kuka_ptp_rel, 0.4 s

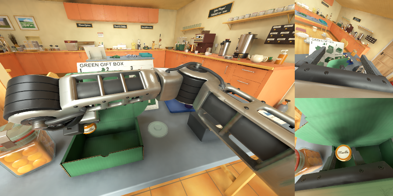R joints 100 -6 -85 97 -119 96 94, 424 126 946, 64 7 -77, 12 -99 0, 46. L joints 72 45 6 128 -97 91 40, 365 210 1245, 78 -62 -7, -59 -77 24, 110. Torso joints 283. Base. Head -12 29. Camera 129 -19 1183, 85 -19 -49, -21 -98 0

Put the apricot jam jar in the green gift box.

R: PTP_REL {A1 -6.05, A2 0.03, A3 -7.08, A4 -0.01, A5 -6.61, A6 -4.82, A7 3.06}
R: GRIP(36.5)
